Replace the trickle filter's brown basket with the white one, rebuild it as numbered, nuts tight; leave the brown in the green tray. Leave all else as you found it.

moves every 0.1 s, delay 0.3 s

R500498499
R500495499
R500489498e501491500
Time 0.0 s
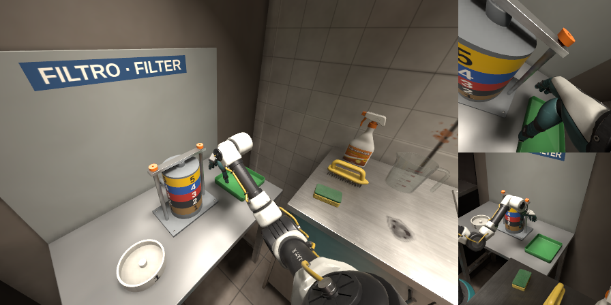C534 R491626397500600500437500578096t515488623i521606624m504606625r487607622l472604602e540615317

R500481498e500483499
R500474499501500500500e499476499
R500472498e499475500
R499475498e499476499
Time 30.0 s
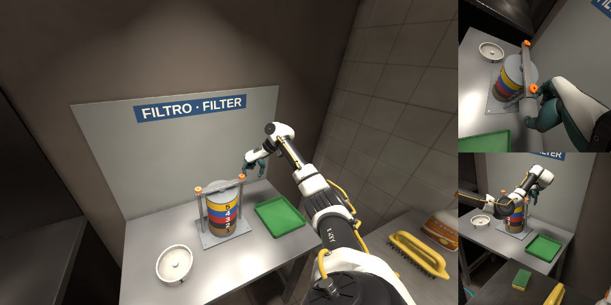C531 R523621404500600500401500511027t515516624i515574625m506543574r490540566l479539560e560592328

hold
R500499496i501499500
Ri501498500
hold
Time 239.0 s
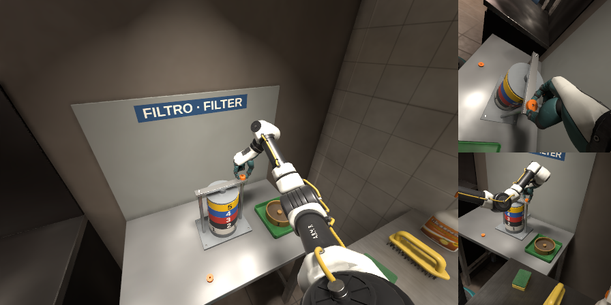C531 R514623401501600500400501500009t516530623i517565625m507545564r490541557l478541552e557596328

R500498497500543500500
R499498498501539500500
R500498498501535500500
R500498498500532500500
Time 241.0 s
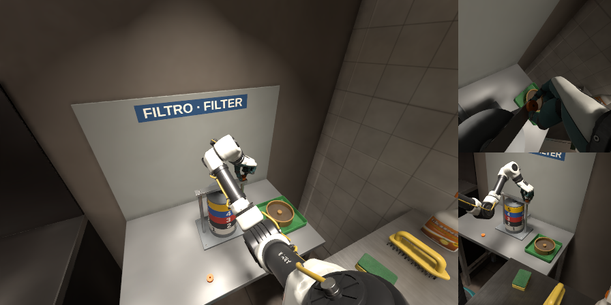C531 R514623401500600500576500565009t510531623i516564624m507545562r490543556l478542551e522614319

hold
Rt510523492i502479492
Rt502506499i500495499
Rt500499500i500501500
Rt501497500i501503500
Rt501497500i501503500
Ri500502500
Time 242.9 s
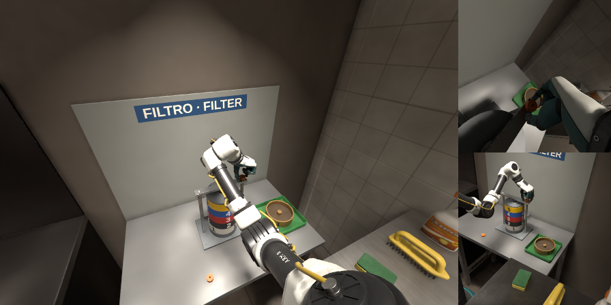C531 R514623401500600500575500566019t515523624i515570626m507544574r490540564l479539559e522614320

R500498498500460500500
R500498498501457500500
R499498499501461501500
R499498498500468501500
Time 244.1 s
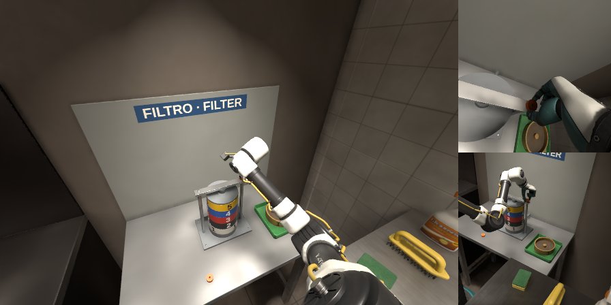C531 R514623401501600500488500599009t515530624i515566626m507544573r490540565l479539559e556612317

Rm500500497r500500497
Rm500500497r500500497l500500498
Ri508461480m500500497r500500497l500500498
R499498499500507501500
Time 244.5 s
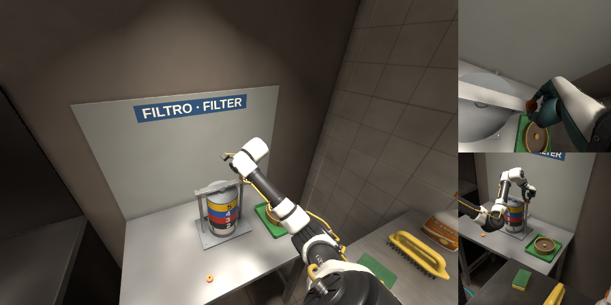C531 R514623401500600500488500599008t514531624i515565626m507544569r490540561l479540555e556612316

R499498499500519501500m500500497r500501498l500501498
R499498498500528500500
R500498498500531499500
R500498498499532499500t511536483m500501498r499501499l500501499
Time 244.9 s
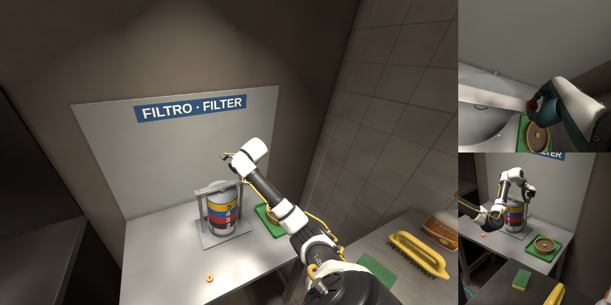C531 R514623401499600500500500600008t512531624i515565626m507544565r490540558l479540553e551614317

R501497498499532499500
R502497497500527499500t517535483
R502497497500519499500t519536483r500501499
R499497497500513500500t519535483i507464482
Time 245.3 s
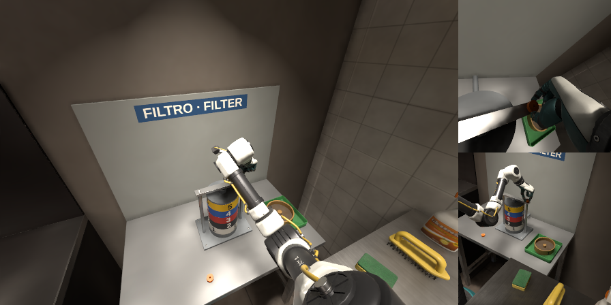C531 R514623401499600500544500590007t505532622i517564625m507545563r490542557l478542551e534617317

R497497499500511500500
R496497499500510500500
R496497499500510500500
R496497500500511500500
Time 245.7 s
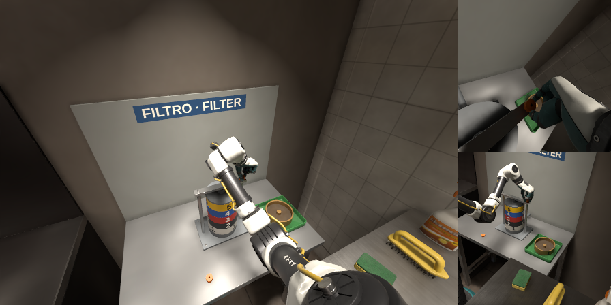C531 R514623401500600500563500577006t509533623i515562625m507545562r490542556l478542551e526616318

R494497502500511501500t509532485i507466482
R493497504501508501500
hold
R492497504500500501500t511524488i507466481
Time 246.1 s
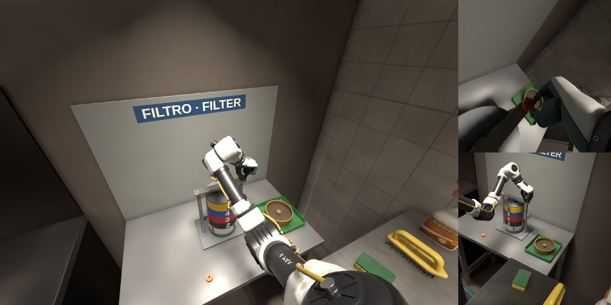C531 R515623400501600500575500566000t510539621i516558624m507545562r490542556l478542551e521615320

Rt508514493
hold
R497498499500500500500t508515492i507466480
hold
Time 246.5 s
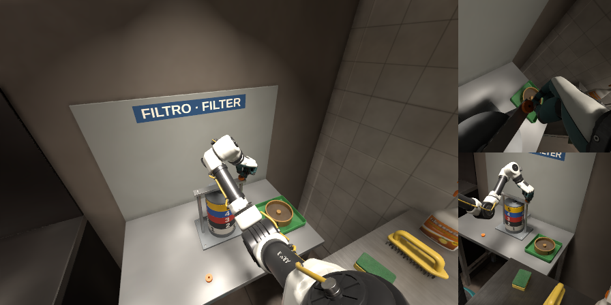C531 R515623400501600499578500562000t511554616i516555624m507545562r490542556l478542551e520614320

Ri507466480
Rt509515492
Rt509515492i507468481
hold
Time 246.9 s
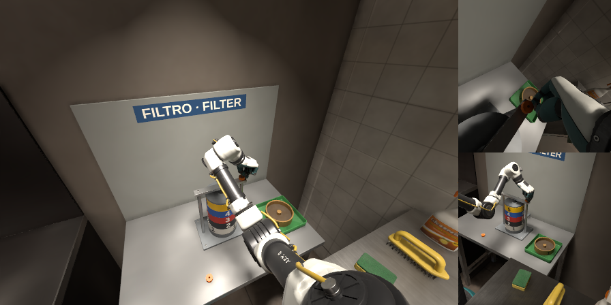C531 R516623400502600499579499561000t510555616i517552624m507545562r490542556l478542551e521614319

hold
R489498500500497501500t509513492i507471483m500499501
R487497500501497502500t507498499i504486493m500500502r500499502l501499502
R487497500501497502500t505478505i501508501m500499505r500498506l501499503
Rt503467507i498517502m500496509r500498509l500498505
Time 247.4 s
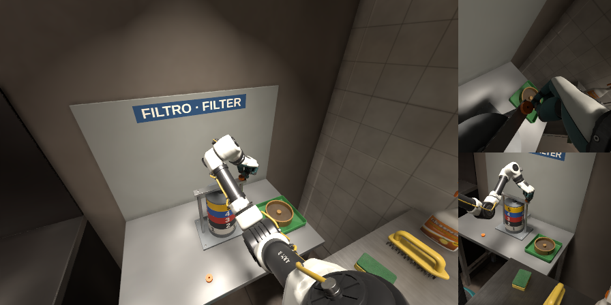C531 R516623400502600499579499561000t508555616i517551624m507546563r490542556l478542551e521614319

Rt501467508i489516501m499498508l500499503
Rt506466508i494512499m499500506r500500504
Rt510464508i497503499l500500502
Rt513461508i498499499
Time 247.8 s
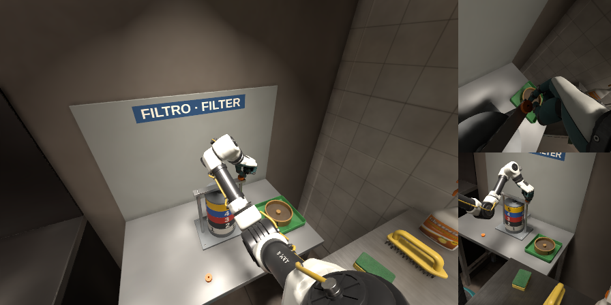C531 R514622401501600501578499563000t508546616i520566627m507543570r490540563l478540555e519614321

R491504500499492501500t516461508i499498500
R498501500500482500500t505495501l500500502
R502499499500470500500t497512500
R504498499500460500500t495515500
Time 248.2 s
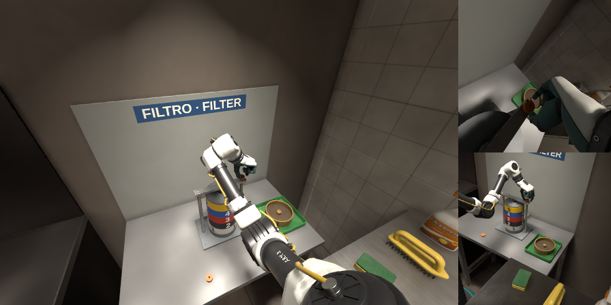C531 R513623401500600500576500565030t517512624i515572626m506544574r490540566l478540558e521614320

R503498498500456501500t496510500l501499501
R500498498500454501500t498505500
R498497498500453500500
R498497499500453500500
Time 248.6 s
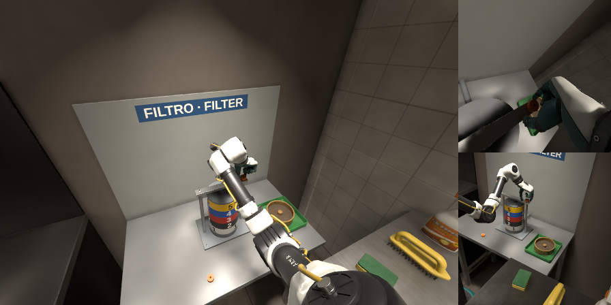C531 R515623401500600500538500592023t516520625i515571626m506544574r490540566l478540559e540617317

R498498499500454501500
R499498499500454502500
R500497499500454502500
R500497499500456501500
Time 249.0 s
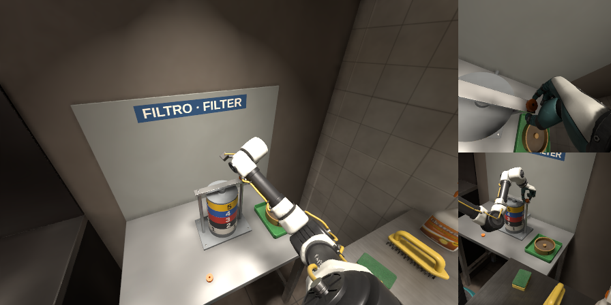C531 R514623401501600500472501596020t515523625i515571626m506544574r490540566l479539560e564607317

R499497500500456501500
R499498500500456501500
R499498500500456500500
R499498499501454500500
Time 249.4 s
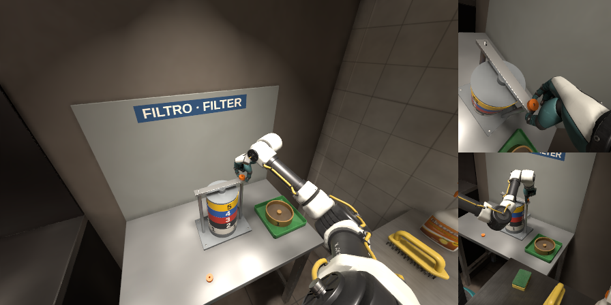C531 R514623401501600500418501558020t515523625i515571626m506544574r490540566l479539560e568598322

R499498499501457500500
R499498498500463500500
R499498497500475500500t500511500i500488500
R499497497500487500500t500512500i500486500
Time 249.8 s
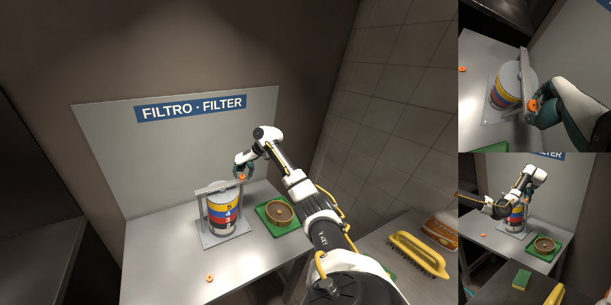C531 R514623401500600500400500496020t515523625i515571626m506544574r490540566l479539560e550594331

Rt500512500i500492500
Rt501507498i502490497
Rt502521492i504476490m500500498r500500498l500501498
R500499498t504533485i507464482m500500497r500500497l501500497
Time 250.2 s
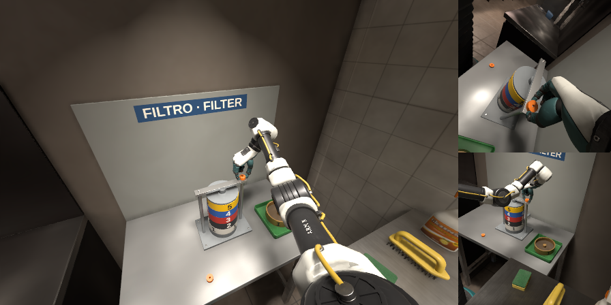C531 R514623401499600500406499466011t515528626i515565627m506544574r490540566l479539560e541589335

Rt505538482i508461480r500500497l501500497
Rt504539481i508461479m500500497r500500497l501500497
Rm500500497r500500497
Rm500500497r500500497l500500498
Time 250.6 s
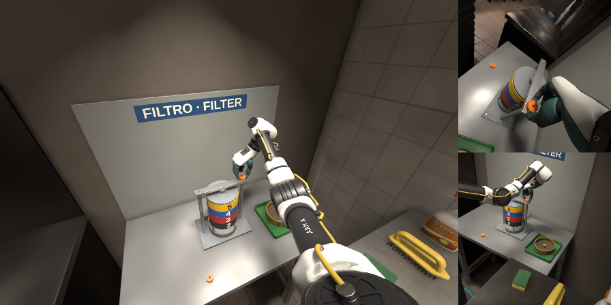C531 R514623401499600500406499466010t515529625i515563626m506544572r490540564l479539558e541589335

Rt504538482m500500497r500500497l500500498
R501498497501506499500
R501498498501518499500m500500497r500501498l500501498
R501498498500527500500
